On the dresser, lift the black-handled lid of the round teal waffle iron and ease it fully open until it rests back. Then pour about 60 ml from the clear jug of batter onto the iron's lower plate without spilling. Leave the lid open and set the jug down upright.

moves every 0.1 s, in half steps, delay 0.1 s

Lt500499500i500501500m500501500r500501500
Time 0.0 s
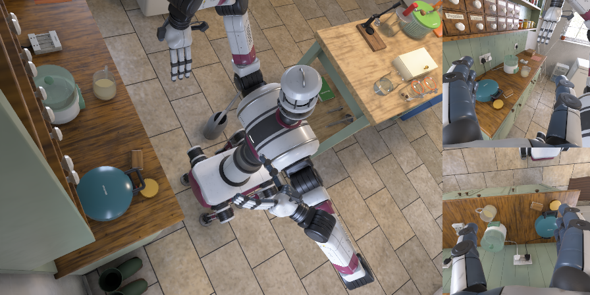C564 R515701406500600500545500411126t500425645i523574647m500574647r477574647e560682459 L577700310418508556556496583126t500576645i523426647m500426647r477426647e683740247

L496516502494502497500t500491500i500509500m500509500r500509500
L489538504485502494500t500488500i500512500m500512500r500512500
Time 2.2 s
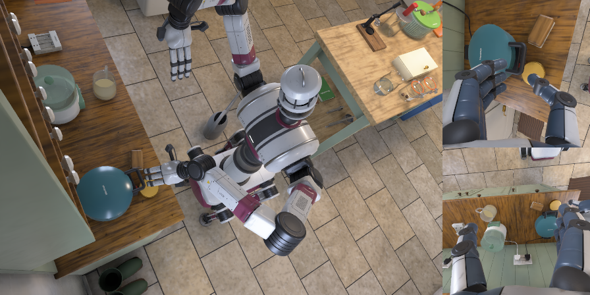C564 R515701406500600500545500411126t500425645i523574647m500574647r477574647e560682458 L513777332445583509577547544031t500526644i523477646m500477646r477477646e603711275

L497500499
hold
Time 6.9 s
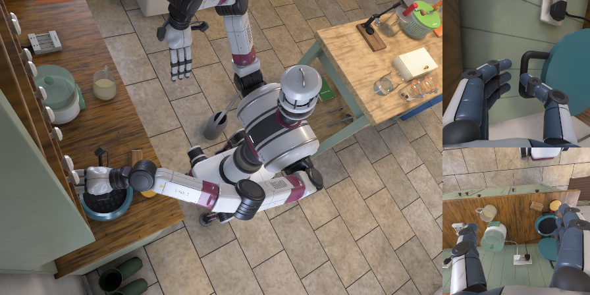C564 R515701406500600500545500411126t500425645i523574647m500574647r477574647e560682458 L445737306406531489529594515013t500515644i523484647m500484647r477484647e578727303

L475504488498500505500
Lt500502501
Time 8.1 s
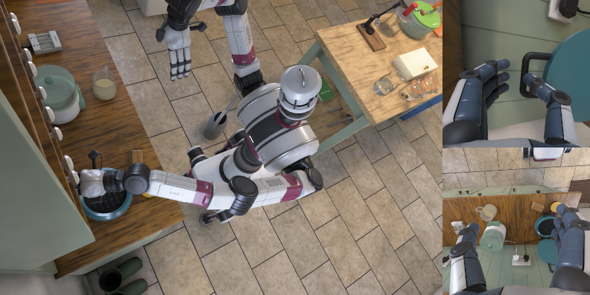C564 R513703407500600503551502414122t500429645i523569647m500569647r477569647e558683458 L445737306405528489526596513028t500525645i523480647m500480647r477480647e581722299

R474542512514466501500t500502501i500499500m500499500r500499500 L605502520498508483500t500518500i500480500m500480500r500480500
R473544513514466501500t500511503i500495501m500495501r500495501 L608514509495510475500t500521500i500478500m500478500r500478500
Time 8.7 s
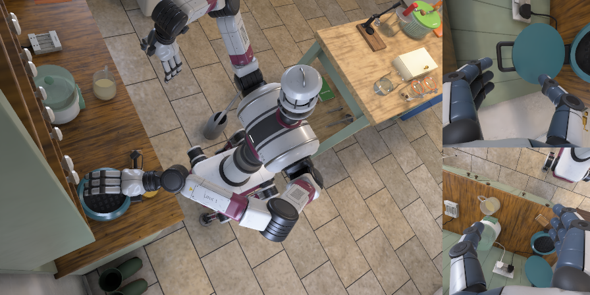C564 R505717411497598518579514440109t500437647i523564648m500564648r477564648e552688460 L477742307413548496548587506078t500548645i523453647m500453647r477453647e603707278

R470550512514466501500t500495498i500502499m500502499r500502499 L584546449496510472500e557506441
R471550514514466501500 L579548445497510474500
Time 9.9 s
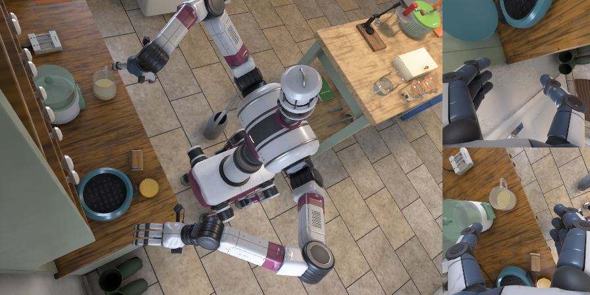C564 R486750419474589538596521517116t500433645i523566647m500566647r477566647e542699465 L512768276429570503570571497080t500549645i523452646m500452647r477452647e629718254

R476548511513466499500 L500500500
R479546512513466499500
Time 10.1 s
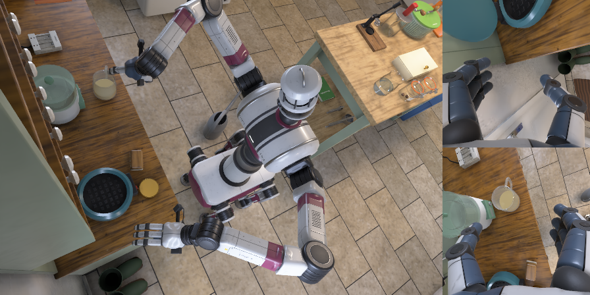C564 R483755420469587539593520531116t500433645i523566647m500566647r477566647e541701467 L511768276429570503570571497080t500549645i523452646m500452647r477452647e629718254

R479544512516466500500
R479542512516464500500
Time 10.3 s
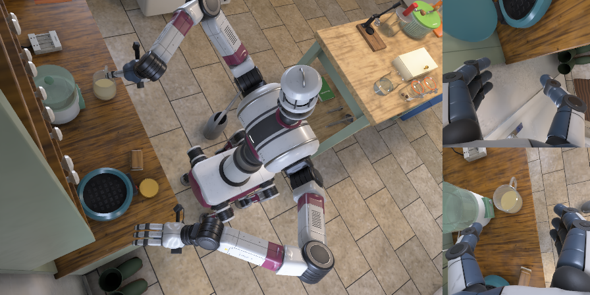C564 R481760422464585539589518543116t500433645i523566647m500566647r477566647e540703468 L512768276429571503570571497080t500549645i523452646m500452647r477452647e629718254

R480542509514464501500
R481540511513466499500
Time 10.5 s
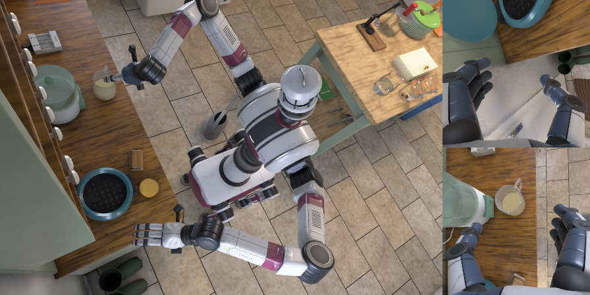C564 R478764423459582539582515555116t500433645i523566647m500566647r477566647e539705470 L511768276429571503570571497080t500549645i523452646m500452647r477452647e629718254

R482538510513466499500
R484536509513466499500
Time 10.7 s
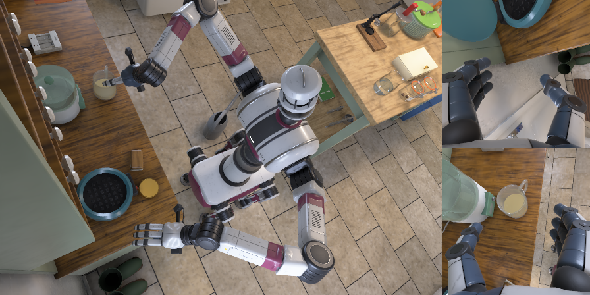C564 R476767423455581538576512563116t500433645i523566647m500566647r477566647e539706470 L512768276429571503570571497080t500549645i523452646m500452647r477452647e629718254

R486534508514466501500
R488532507514466501500
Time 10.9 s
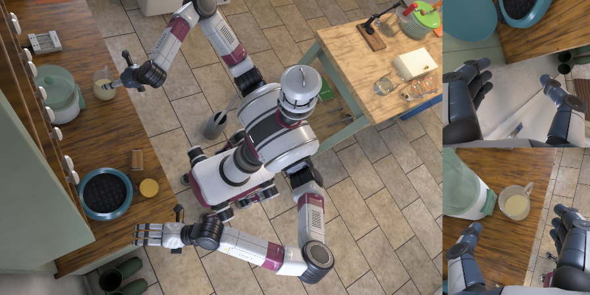C564 R474772425450579536566508575116t500433645i523566647m500566647r477566647e539709473 L512768276429571503570571497080t500549645i523452646m500452647r477452647e629718254

R490526508513470499500
R492520507509476500500
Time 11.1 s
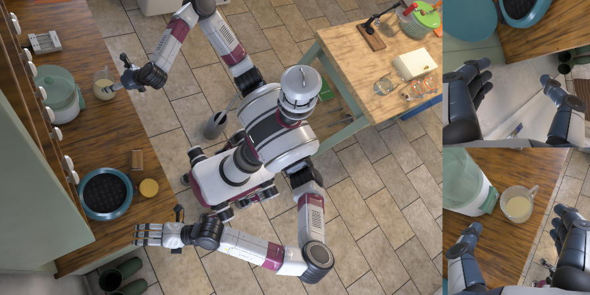C564 R473775425446577534558504581116t500433645i523566647m500566647r477566647e539709474 L512768276429571503570571497080t500549645i523452646m500452647r477452647e629718254

R495512503506484499500
hold
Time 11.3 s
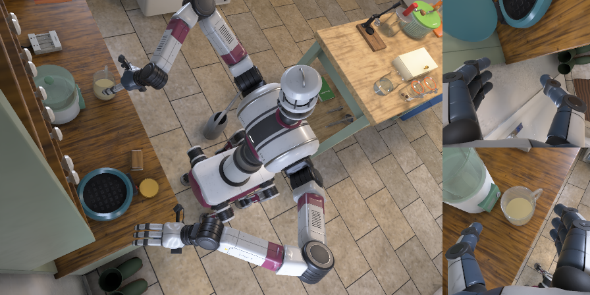C564 R472777426443576532549501587116t500433645i523566647m500566647r477566647e539711476 L512768276429571503570571497080t500549645i523452646m500452647r477452647e629718254

hold
R501504502t500501500
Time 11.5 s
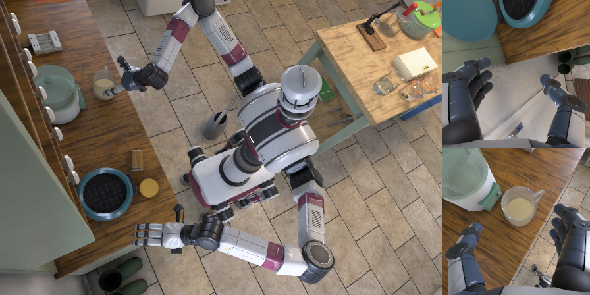C564 R472777426443576531547500588116t500433645i523566647m500566647r477566647e539711476 L511768276429571503570571497080t500549645i523452646m500452647r477452647e629718254

R496526509499500503500i500499500m500499500r500499500
R488550516500500504500e488528507
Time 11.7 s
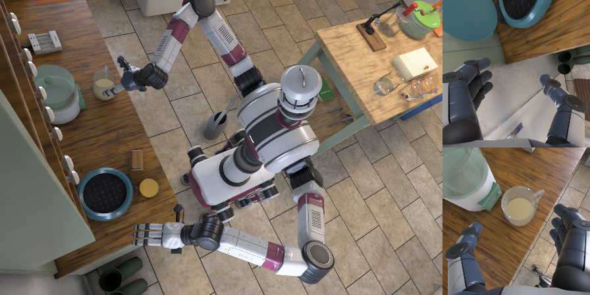C564 R472778426442575531548500588115t500433645i523566647m500566647r477566647e539712477 L512768276429570503570571497080t500549645i523452646m500452647r477452647e629717254

R478572521502502504500e480538504
R469580526502502504500e478540501
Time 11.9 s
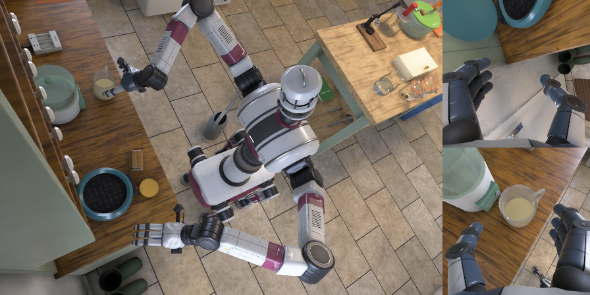C564 R470785428441574532548500588114t500434645i523565647m500565647r477565647e536716477 L512768276429571503570571497080t500549645i523452646m500452647r477452647e629718254

R462578530e480534497
R459570529t500503500i500496500m500496500r500496500
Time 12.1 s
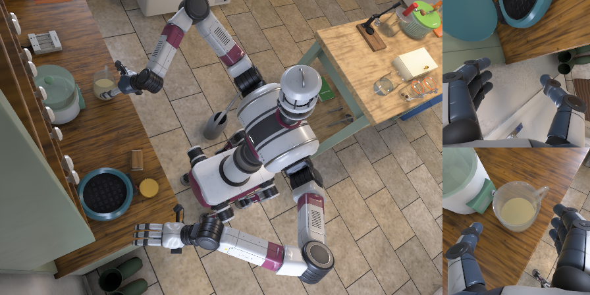C564 R466793431441574533548500587114t500434645i523565647m500565647r477565647e534720476 L511768276429571503570571497080t500549645i523452646m500452647r477452647e629718254

R462556523i500498500m500498500r500498500
R470540516t500511502i500494501m500494501r500494501
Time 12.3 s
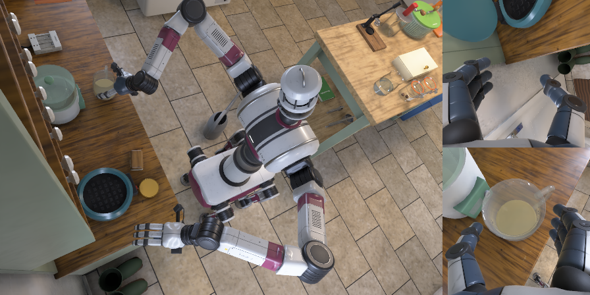C564 R462800434441574533549500587110t500435645i523563647m500563647r477563647e532722476 L512768276429571503570571497080t500549645i523452646m500452647r477452647e629718254

R484520509t500501500i500499500m500499500r500499500
Rt500508502i500495501m500495501r500495501
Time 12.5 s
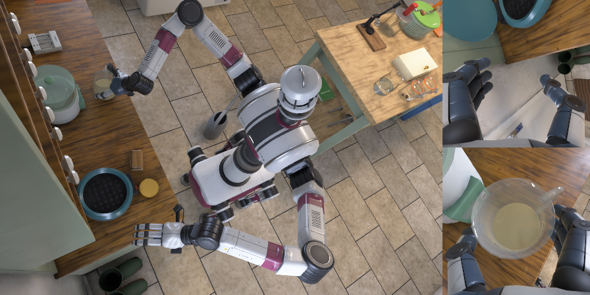C564 R459804435441574533548500587104t500439646i523561647m500561647r477561647e532724475 L511768276429571503570571497080t500549645i523452646m500452647r477452647e629718254

Rt500497498i500500499m500500499r500500499
Rt500502500i500498500m500498500r500498500
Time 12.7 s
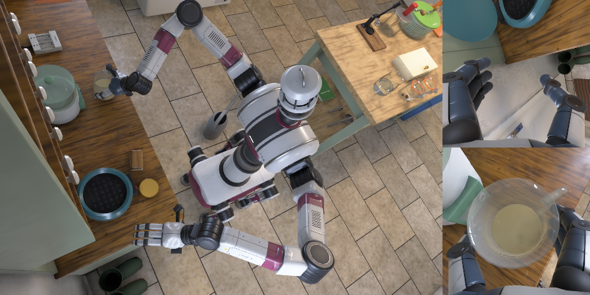C564 R459804435441574533548500588101t500440646i523559647m500559647r477559647e532724475 L512768276429571503570571497080t500549645i523452646m500452647r477452647e629718254

Rt500498498i500499499m500499499r500499499
Rt500503499i500496500m500496500r500496500
Ri500496500m500496500r500496500
Rt500504500i500495500m500495500r500495500
Rt500503500i500496500m500496500r500496500
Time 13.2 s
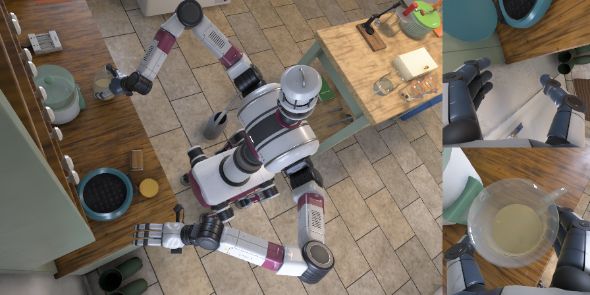C564 R459804435441574533548500588097t500442645i523556647m500556647r477556647e532724475 L512768276429571503570571497080t500549645i523452646m500452647r477452647e629718254

Rt500498500i500496500m500496500r500496500
Ri500495500m500500499r500495500
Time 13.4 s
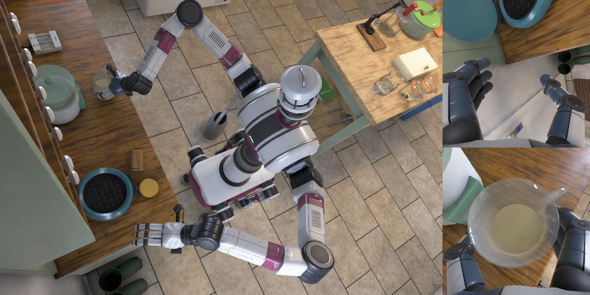C564 R459804435441574533548500588094t500441645i523551647m500553647r477551647e532724475 L512768276429571503570571497080t500549645i523452646m500452647r477452647e629718254

Ri500495500m500501500r500495500
Ri500495500m500501500r500495500
Ri500495500r500501500
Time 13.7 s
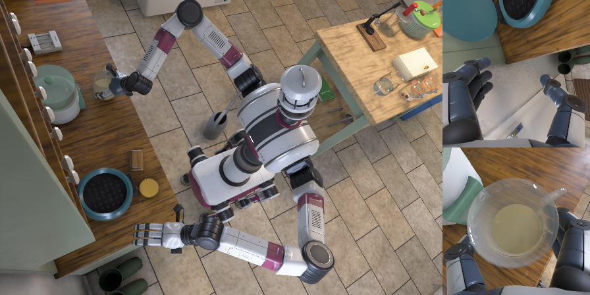C564 R459804435441574533548500588096t500440645i523549647m500554646r477550647e532724475 L511768276429571503570571497080t500549645i523452646m500452647r477452647e629718254

Ri500495500r500501500
Rt500506500i500499500m500498500r500499500
